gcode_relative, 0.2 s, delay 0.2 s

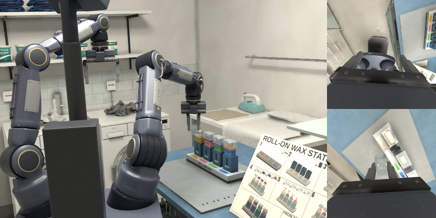R 497 -441 202, 5 1 -100, -16 -99 -2, 31. L 374 -55 457, 0 0 -100, 0 -100 0, 110. Base. Camera -1096 -148 622, 98 -10 -20, -11 -99 -4

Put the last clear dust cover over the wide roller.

T1 G91 G1 X15.6 Y-11.7 Z7.7 A0.0 B-0.4 C8.1 S26.9
